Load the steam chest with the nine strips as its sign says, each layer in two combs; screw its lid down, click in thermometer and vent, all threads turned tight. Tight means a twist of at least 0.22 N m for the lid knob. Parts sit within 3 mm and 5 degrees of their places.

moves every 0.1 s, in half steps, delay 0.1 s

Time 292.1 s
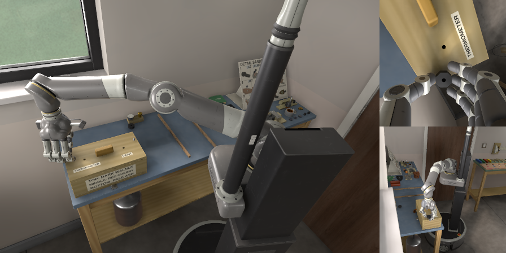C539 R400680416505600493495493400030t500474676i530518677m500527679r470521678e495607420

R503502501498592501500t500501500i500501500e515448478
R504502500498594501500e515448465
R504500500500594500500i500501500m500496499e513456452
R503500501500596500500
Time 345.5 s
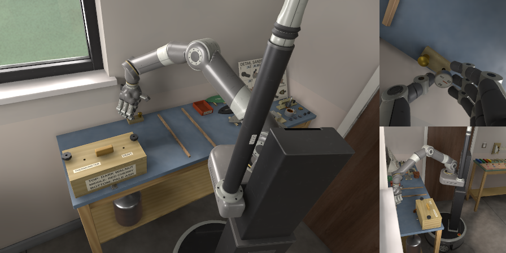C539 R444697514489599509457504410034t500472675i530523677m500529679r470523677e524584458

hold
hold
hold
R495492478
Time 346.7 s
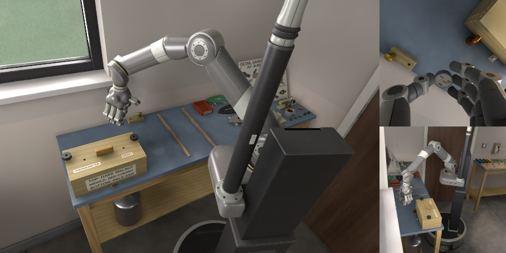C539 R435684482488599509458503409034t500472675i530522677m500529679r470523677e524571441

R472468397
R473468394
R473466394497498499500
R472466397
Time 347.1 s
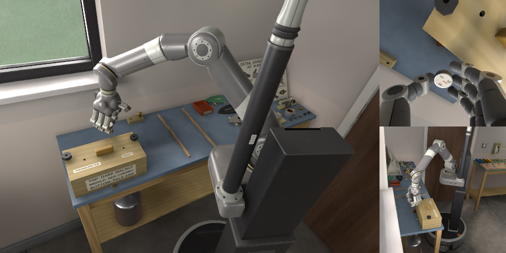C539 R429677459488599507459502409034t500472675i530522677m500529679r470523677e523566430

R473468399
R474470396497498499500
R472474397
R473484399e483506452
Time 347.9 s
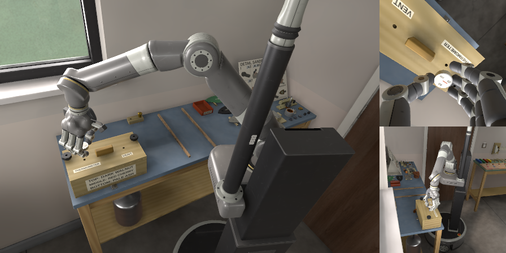C539 R417670417489599506461501408034t500472675i530522677m500529679r470523677e517567412

R500508500498498501500
hold
hold
R498508501499500498500t500504499m500491497
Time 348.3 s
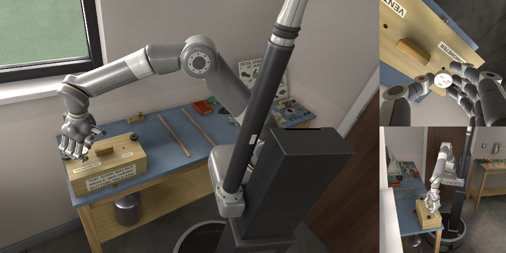C539 R417674416489599505461500408033t500472676i530522677m500528679r470522677e516568413

R497514499500500496500r500501500
R498514501t500503499m500492497
R500512500m500492498
R503510501t500504499m500491498
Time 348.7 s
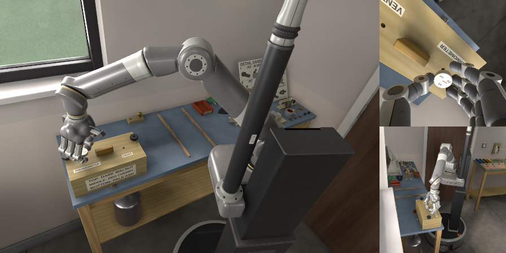C539 R416676416491599505461501408034t500472676i530522677m500528679r470523677e515570413

R502508499t500507499i500499500r500499500
R500504500m500490498
Rt500507498
Rm500491498
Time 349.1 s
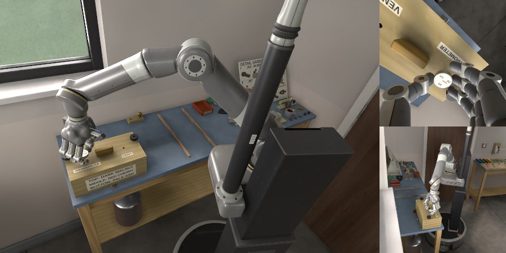C539 R417678416491599505461501408033t500472676i530521677m500528679r470522677e514571413

Rt500504499i500501500m500492498r500501500
Rt500502500
R500502500t500501500i500502501m500493498r500502501
R500510500
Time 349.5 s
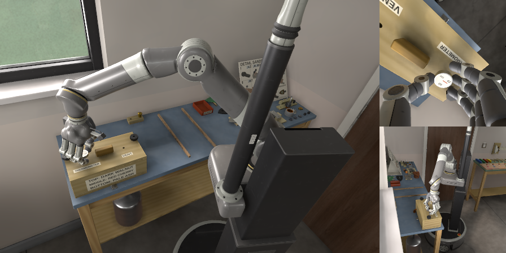C539 R417678416491599505461501408034t500472676i530522677m500528679r470523677e514571413

R500516500i500502500m500494498
R502512499t500502499i500501500r500501500
Rm500495499
hold
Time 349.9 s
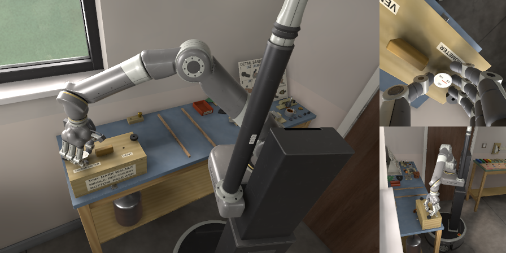C539 R416681416491599505461501408034t500471676i530523678m500528679r470524678e513571413

Rt500505499m500494499r500499500
Rt500507498i500498499m500492498r500498499
R501500502t500506498m500494498
Rt500501500i500499500m500498500r500500499
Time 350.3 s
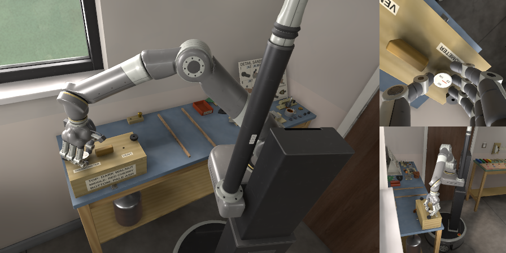C539 R417681416491599505461501408034t500471676i530523677m500528679r470523677e513571413

Rt500498500i500502501m500501500r500502501
Rt500496500i500504501m500502500r500504501
Rt500495500i500505500m500503499r500505501
Rt500495500i500506500m500504499r500506500
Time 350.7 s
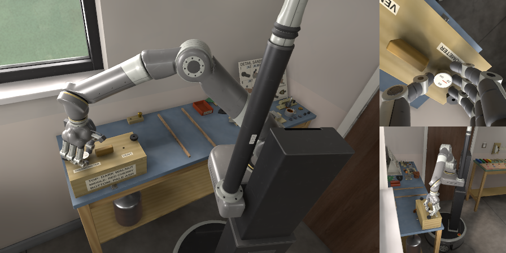C539 R417681416491599505461501408037t500470676i530524678m500530679r470524678e513571413

Rt500495500i500509500m500505499r500508500
hold
Rm500502500
hold
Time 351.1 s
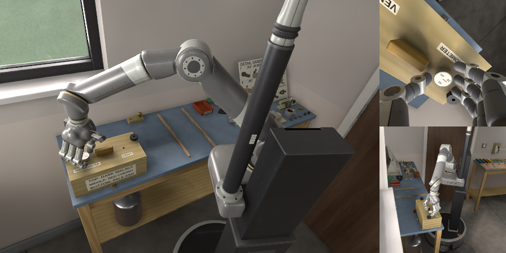C539 R417681416491599505461501408048t500464676i530533678m500535678r470533678e513571413

hold
Rm500499500
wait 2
R499484498498500496500
R499472498496500493500
R497474499494500489500
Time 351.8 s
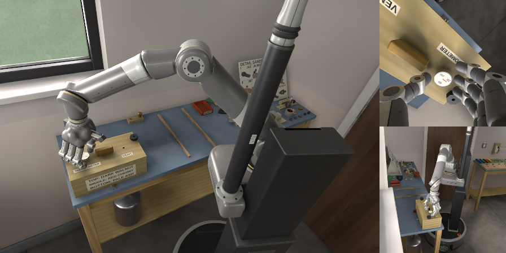C539 R416678416492600504461500408048t500464676i530534678m500534678r470534678e513572413

R497484499492500486500
R496494497494500489500
hold
hold
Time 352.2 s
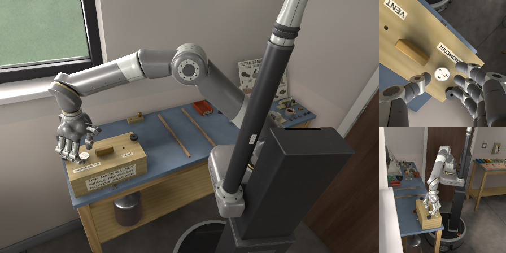C539 R416676416500600500461500408048t500464676i530534678m500534678r470534678e510575414

hold
Rt500505500i500496500m500495500r500496500
Rt500513500i500488500m500487500r500488500
Ri500488500
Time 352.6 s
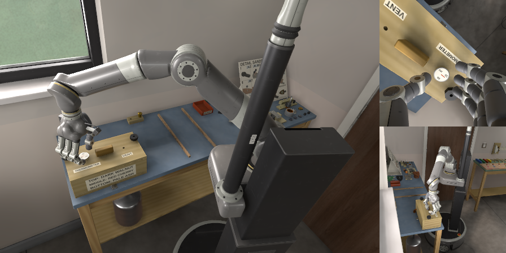C539 R416676415500600500461500408046t500464676i530534678m500533678r470533678e510576414

Rt500513500i500488500m500487500r500488500
Rt500506500i500495500m500494500r500495500
Rt500506500i500495500m500495500r500495500
Rt500504499i500498500m500497499r500498500
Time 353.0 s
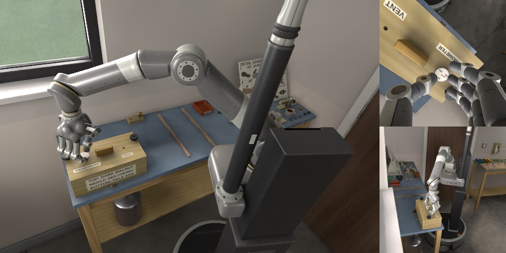C539 R416676415500600500461500408018t500478676i530520678m500519679r470520678e510576414

Rt500513495i500493498m500493497r500493498
Rt500504498i500498499m500497499r500498499
R501508502t500510496i500495498m500494498r500495498
R501518502t500495502i500501501m500503501r500501501
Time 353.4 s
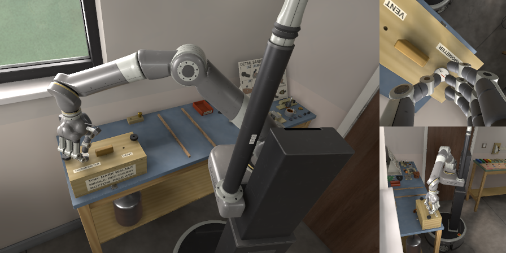C539 R416676415500600500461500408005t500486673i530516677m500514677r470516677e510576414

R500524500
R500524500
R500534500t500493504m500506503
R500542500t500492504m500507504
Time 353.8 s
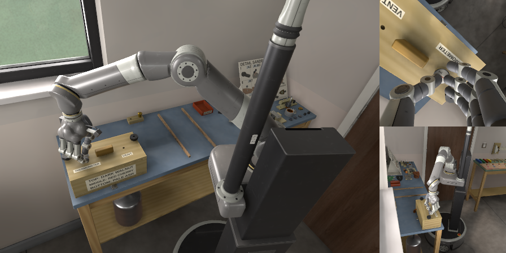C539 R416678415499600500461500408002t500487673i530516678m500512675r470516678e509577414

R500542500t500491505m500507504
Rt500489505m500508504
Rt500488506m500509505
Rt500487506m500510505
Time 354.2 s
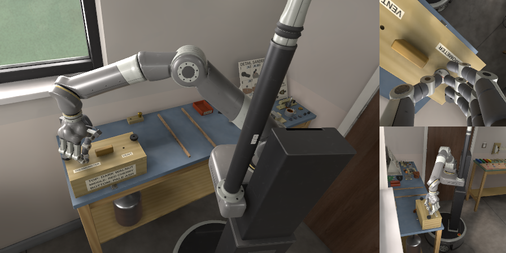C539 R416678415499600500461500408003t500487673i530517678m500512675r470516678e509577414

Rt500481506i500505500m500517505r500505500
R501530502t500469505i500513500m500528505r500514500
R501518502499500498500t500461504i500517500m500537504r500517500
R502504504t500458504m500537504
R504494507t500461502m500514500
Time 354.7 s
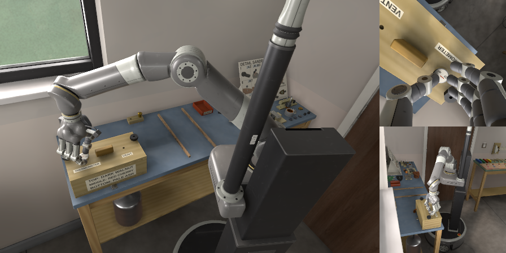C539 R416678415500600500461500408046t500468676i530529678m500537680r470529678e509577414

R501484502t500497499m500494498
R502490499t500513499m500488498
Rt500518499
hold
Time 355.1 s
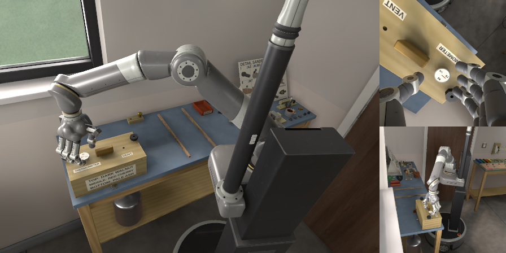C539 R416677416500600500461500408060t500455677i530534678m500537678r470534678e510576414

R500510500m500498500
R503520501
R501526502
R501522502t500501500
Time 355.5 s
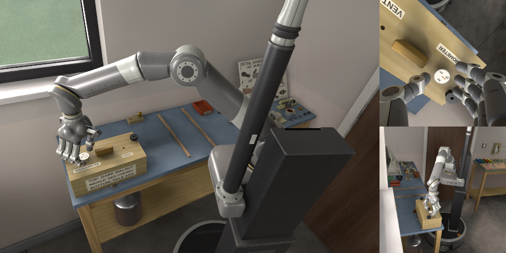C539 R416679416500600500461500408049t500463676i530534678m500535678r470534678e509577415

R500512500
R502504499
hold
hold
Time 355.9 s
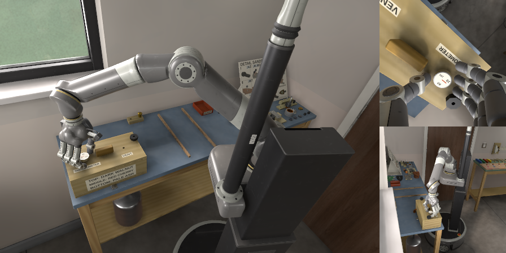C539 R416682416500600500461500408048t500463676i530534678m500534678r470534678e509578415

Rt500504500i500496500m500496500r500496500
Rt500505500i500495500m500495500r500495500
Rt500505500
Rt500505500i500495500m500495500r500495500
Rt500505500i500495500m500495500r500495500
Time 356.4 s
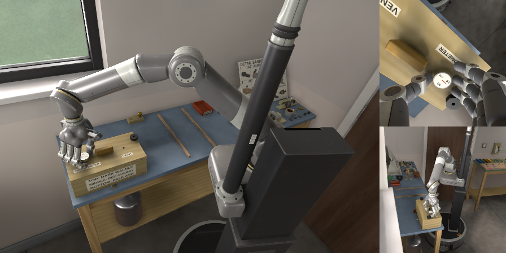C539 R416682416500600500461500408040t500467676i530530678m500530678r470530678e509578415

Rt500501500i500500501m500499500r500500501
Rt500503499i500499500m500499500r500499500
Rt500505498i500499499m500498499r500499499
hold
R500494500t500506498i500498499m500496499r500498499
R500490500t500505499
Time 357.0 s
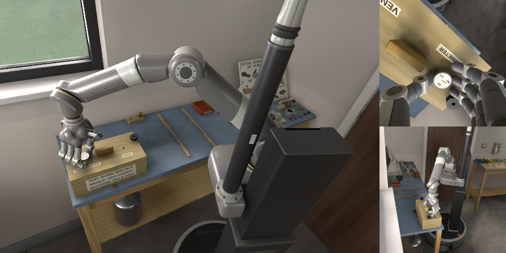C539 R416682416500600500461500408034t500471675i530526677m500528678r470526677e509578415

hold
Ri500499500
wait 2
Rt500502499m500498499
Rt500500499m500501500
Rt500498500i500502500m500502500r500502500
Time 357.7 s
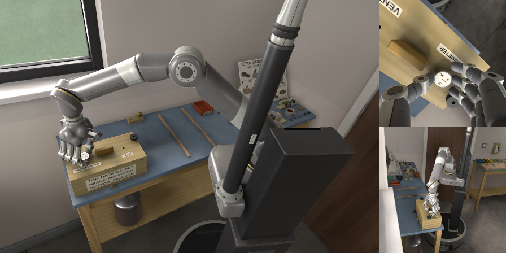C539 R416681416500600500461500408035t500471675i530524677m500529678r470525677e509577415

Rt500497500i500504500m500503500r500503500
Rt500496500i500505500m500504500r500505500
Rt500495500i500507500m500504500r500506500
Rr500506500
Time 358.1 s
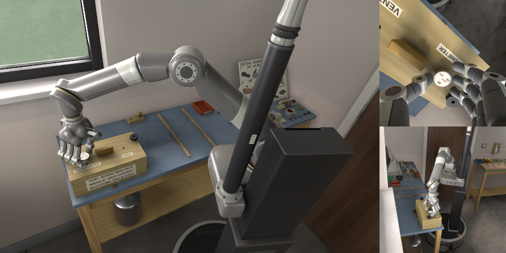C539 R416681416500600500461500408041t500468675i530528677m500532678r470528677e509577415

Ri500504501r500504501
Rr500503501
Ri500502501
Rt500499500
R500498500
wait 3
